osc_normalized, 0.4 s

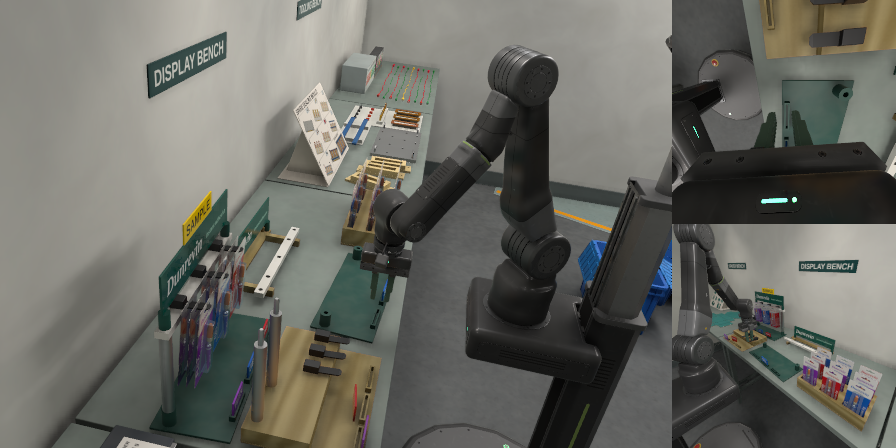R 393 135 120, 0 -2 -100, 100 4 0, 22. Base. Camera 333 1250 880, 14 -87 -47, -97 -21 10

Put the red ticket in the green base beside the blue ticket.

[0.000, 0.609, 0.016, 0.005, -0.005, 0.083, 0.60, 0.000, 0.000, 0.000]
